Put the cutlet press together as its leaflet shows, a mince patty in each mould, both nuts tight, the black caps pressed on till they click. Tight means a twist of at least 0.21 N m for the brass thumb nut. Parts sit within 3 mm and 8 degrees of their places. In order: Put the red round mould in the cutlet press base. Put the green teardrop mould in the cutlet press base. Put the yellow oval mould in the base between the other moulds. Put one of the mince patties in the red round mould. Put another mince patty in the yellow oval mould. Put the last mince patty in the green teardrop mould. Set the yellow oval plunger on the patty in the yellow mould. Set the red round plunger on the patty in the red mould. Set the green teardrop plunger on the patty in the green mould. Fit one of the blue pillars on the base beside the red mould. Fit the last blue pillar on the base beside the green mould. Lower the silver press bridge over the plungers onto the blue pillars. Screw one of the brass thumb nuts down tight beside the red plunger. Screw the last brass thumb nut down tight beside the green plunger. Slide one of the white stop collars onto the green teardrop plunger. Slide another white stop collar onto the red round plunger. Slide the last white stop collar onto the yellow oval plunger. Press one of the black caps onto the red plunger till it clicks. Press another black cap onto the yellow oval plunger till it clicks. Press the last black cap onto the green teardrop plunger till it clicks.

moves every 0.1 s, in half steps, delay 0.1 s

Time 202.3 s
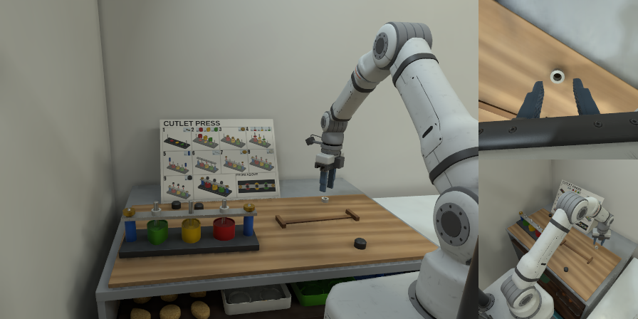C517 R580603512500600500569501573040e590488438

R499522498
R499542498
R499550498
R500542500502502499472
R500526497
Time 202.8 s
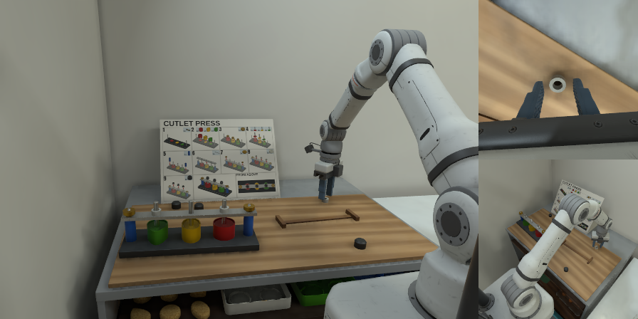C517 R580613512500600500569500572040e589492442

R500510500500500500500
hold
hold
hold
hold
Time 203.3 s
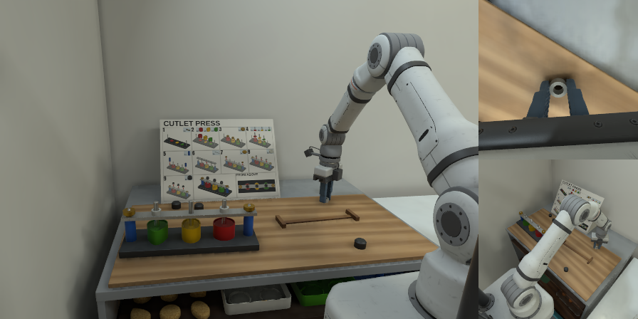C517 R580614512500600500569500572023e589493442

hold
R495480494
R485460487
R453448466
R422450446
R400452431
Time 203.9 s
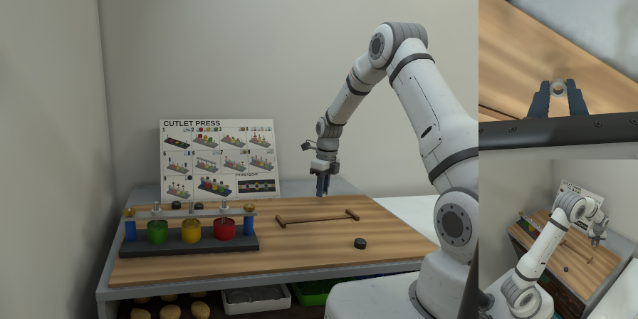C517 R571605506500600500569500572023e585486435

R394452426
R392454424
R390456424
R390458424
R391458423
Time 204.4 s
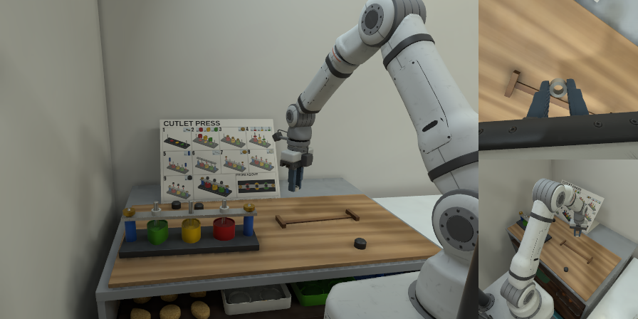C517 R543593486501600500569499572023e573476419

R391458423
R390458424
R390460424
R390460424
R390460424
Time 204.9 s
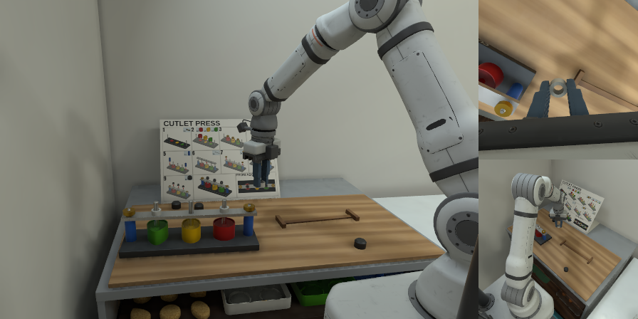C517 R517583468501600500569499572023e566472409

R390460424
R390460424
R390462424
R394468426
R401474432
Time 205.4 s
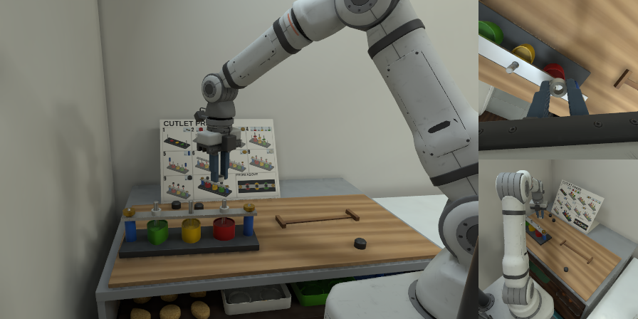C517 R488573448501600500569499572023e556472398

R424486448
R450498465
R476504483
hold
hold
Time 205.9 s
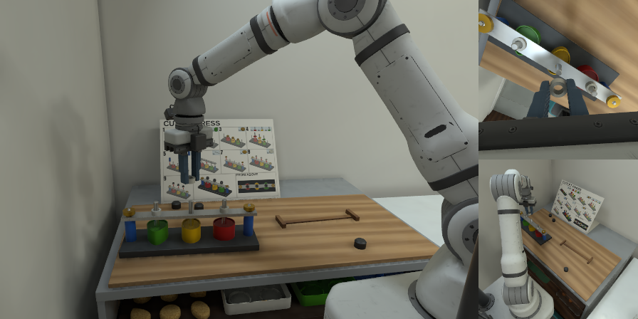C517 R473571438501600500569499572023e548475394

hold
hold
R501520502
R501540502
R501552502
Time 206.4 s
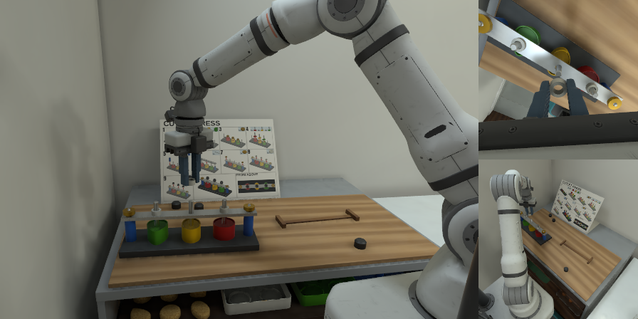C517 R474574438501600500569500572023e547475395

R501550502
R500538500
R500526500
R500526500
R500536500
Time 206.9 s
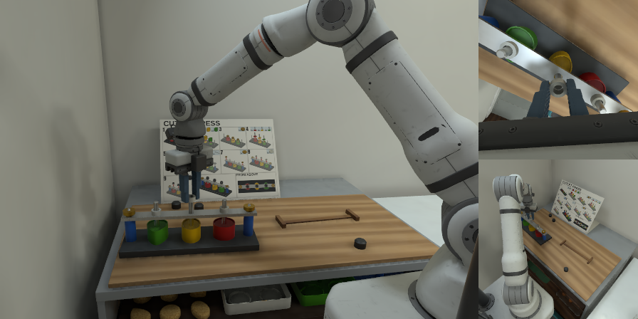C517 R474584439501600500569500572023e544479397

R500540500
R500536500
R500520500
hold
hold
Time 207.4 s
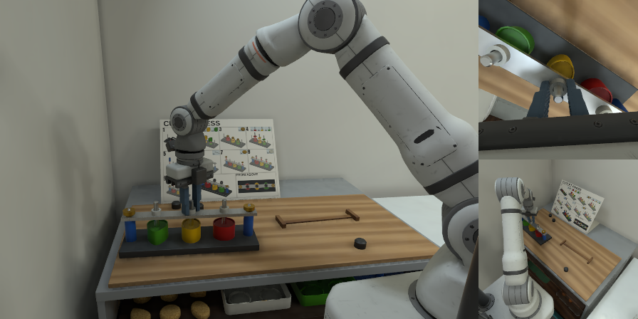C517 R474592439501600500569500572023e541482398

R500502500500500500513
hold
hold
hold
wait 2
R500488500
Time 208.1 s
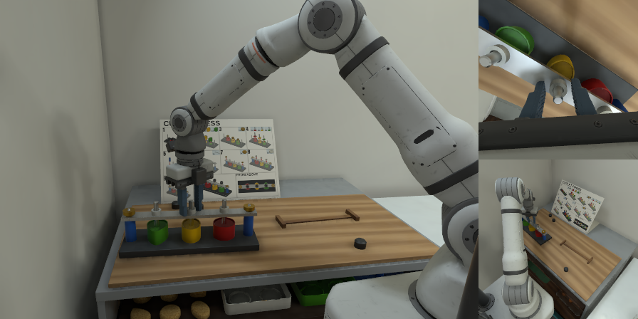C517 R474592439501600500569500572036e541482399

R500468500
R507438499500498500500
R520412500500494500500
R551412501501486502510
R590436501501476502500
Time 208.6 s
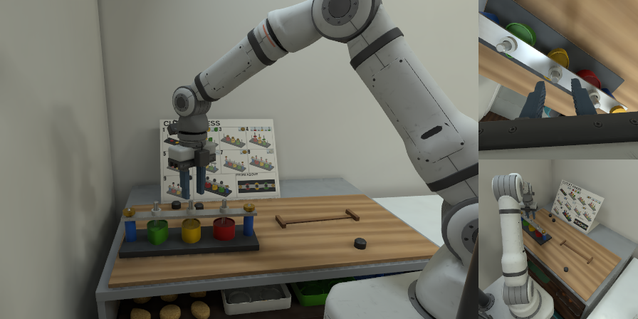C517 R476578439500600500567500574036e546477396

R620470500501470502500
R630496500501466502500
R631514502501464502500
R631524502501464502500
R631530502501464502500
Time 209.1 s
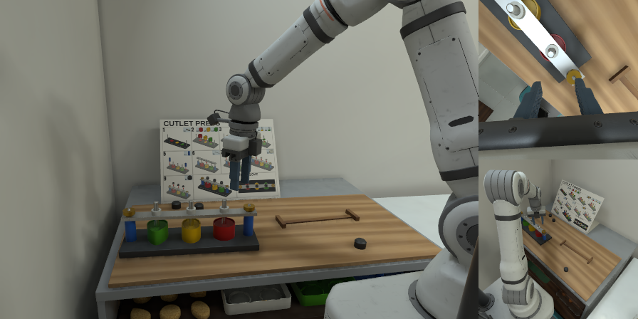C517 R508574439497600501543500590046e568464389

R628534501501466502500
R627536500501466502500
R627540500501466502500
R625542501501466502500
R625544501500466503500
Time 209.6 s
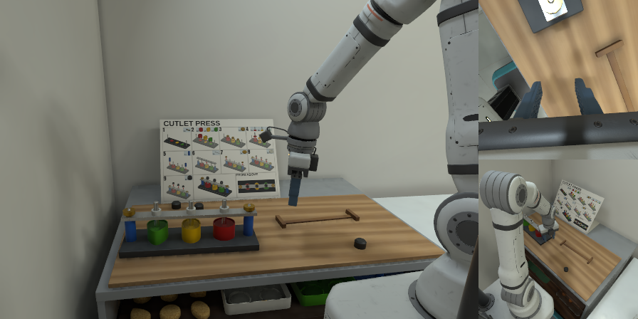C517 R541583439494600500513500599046e583459385

R624546502500466503500
R624548502501466502500
R621548502501468502500
R612548501501470502500
R592546501500476500500
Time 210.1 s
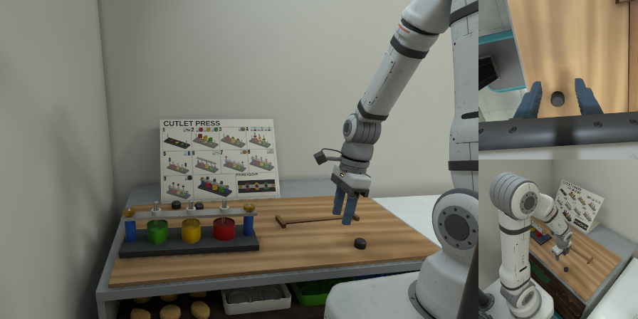C517 R573595440490599498483500599046e592459389

R562542502500482500500
R534530501
R514514502500496497500
hold
hold
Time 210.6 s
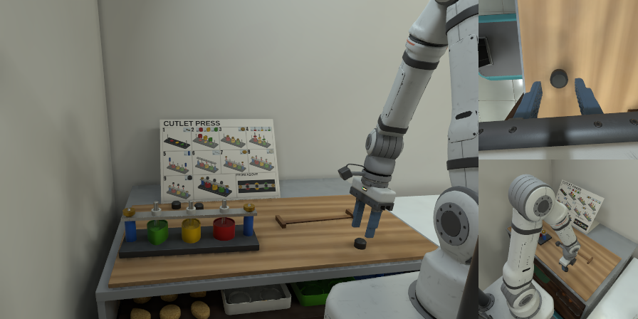C517 R585603440490599497472500596046e595461398

hold
R500512500502500493500
R501526502503500488500
R498534501505500486500
R500536503503502490500
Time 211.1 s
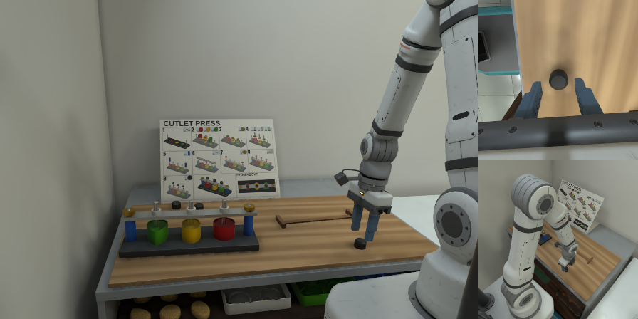C517 R585606440496600498472501596046e594462400

R502532499501500494500
R502528499500500497473
R500518500
R500508500
hold
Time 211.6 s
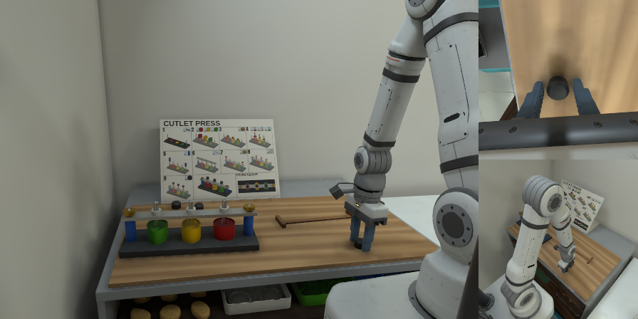C517 R585613440500600499472501596036e591466409

hold
hold
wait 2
R496480501500502500500
R487460500500506500500
R454446500500518500500
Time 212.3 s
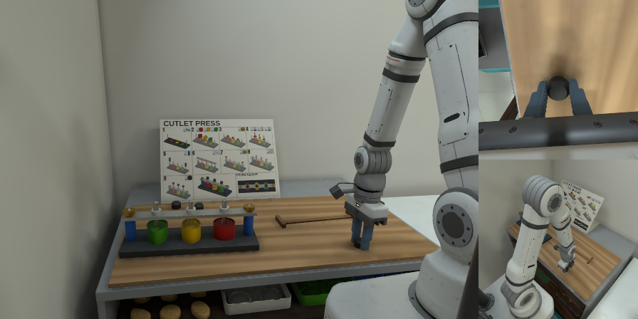C517 R584612440500600499473501596029e591465407

R422442500500532500500
R396440503500540500500
R384440502498546501500
R380442503500548503500
R378442504500548503500
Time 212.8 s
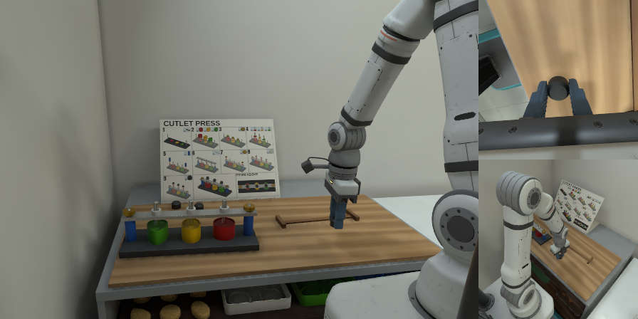C517 R564597440501600500501500600029e586460393

R379442501498548501500
R379444501498550501500
R377446502498550501500
R378446504500550503500
R376446503500550503500
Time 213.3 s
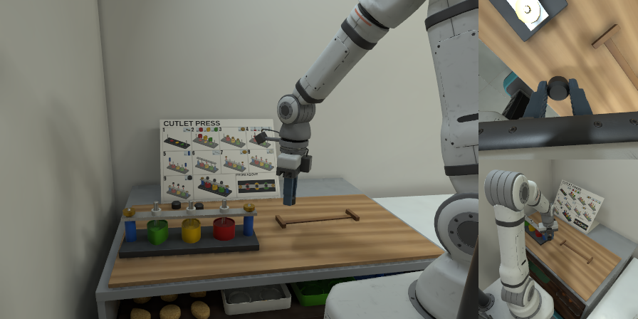C517 R533582441501600500543500590029e578461388

R377448502498550501500
R383454503500548500500
R393462503500542500500
R418478503500532503500
R446494502500522503500
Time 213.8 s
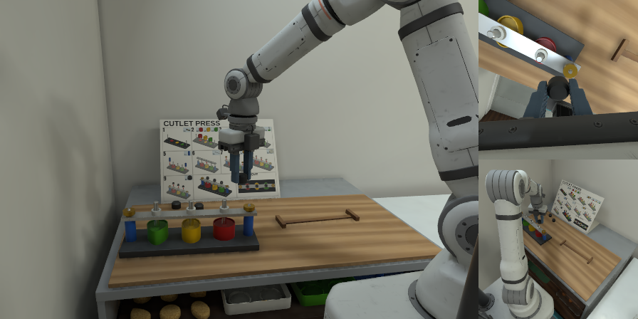C517 R500569441501600500579499562029e564466391

R474500500498512501500
R492500499500504500500
hold
hold
R500524500
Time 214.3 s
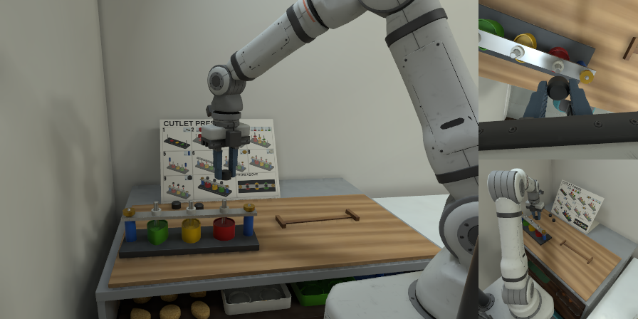C517 R495569442500600500583500555029e562467392

R500548500
R498562501
R498558501
R500544500
R502530499
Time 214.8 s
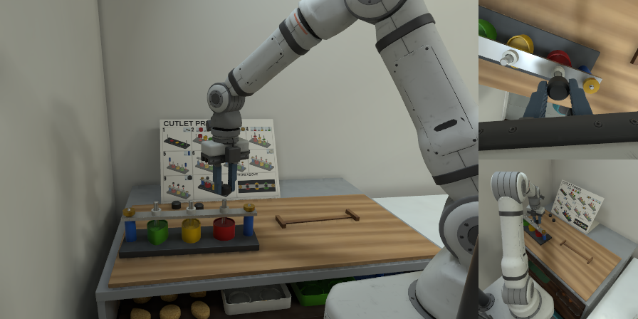C517 R495580442500600499583500555029e558470395

R502526499
R500528500
R498520501
hold
R502514499
